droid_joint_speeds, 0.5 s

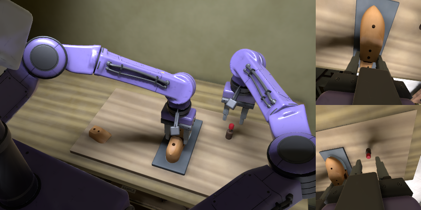R joints 115 40 61 76 -38 -101 56, 595 -280 122, 0 0 -100, 9 -100 0, 42. L joints 125 -15 52 71 -16 -76 89, 471 -135 85, 1 0 -100, 9 -100 0, 49. Torso joints 653. Base. Camera -47 -323 755, 65 32 -69, 43 -90 -1

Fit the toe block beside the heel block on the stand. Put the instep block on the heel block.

[0.00, 0.00, 0.00, 0.00, 0.00, 0.00, 0.00, 0.55, -0.15, 0.01, 0.03, 0.00, -0.20, 0.05, 0.06, 0.59, 0.000, 0.000, 0.000, 0.000]
